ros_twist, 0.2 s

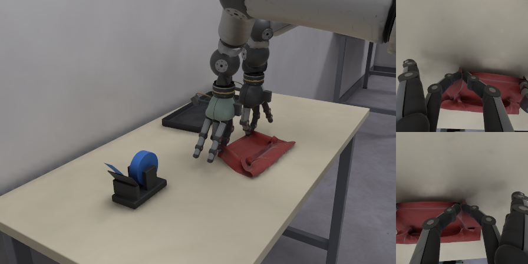R 640 -55 40, 5 -1 -100, 15 -99 2, 0, tips 0 -11 146, 23 94 136, 0 6 148, -23 94 137. L 629 92 41, 4 1 -100, 16 -99 0, 0, tips 0 9 146, 23 -90 139, 0 -7 148, -23 -93 137. Base. Camera -31 864 510, 64 -66 -39, -72 -69 -2

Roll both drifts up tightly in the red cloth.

right_twist: {linear: {x: -0.059, y: -0.010, z: 0.125}, angular: {x: 0.04, y: -0.25, z: 0.00}}
right_gripper: {position: 0.000}
right_thumb: {thumb_x: 0.000, thumb_y: 0.000, thumb_z: 0.000}
right_index: {index_x: 0.000, index_y: -0.021, index_z: 0.009}
right_middle: {middle_x: 0.000, middle_y: 0.000, middle_z: 0.000}
right_ring: {ring_x: 0.000, ring_y: -0.010, ring_z: 0.002}
left_twist: {linear: {x: -0.067, y: -0.009, z: 0.129}, angular: {x: 0.04, y: -0.25, z: 0.00}}
left_gripper: {position: 0.000}
left_thumb: {thumb_x: 0.000, thumb_y: 0.000, thumb_z: 0.000}
left_index: {index_x: 0.000, index_y: 0.002, index_z: 0.006}
left_middle: {middle_x: 0.000, middle_y: 0.000, middle_z: 0.000}
left_ring: {ring_x: 0.000, ring_y: 0.019, ring_z: 0.010}
cmd_vel: {linear: {x: 0.000, y: 0.000}, angular: {z: 0.00}}
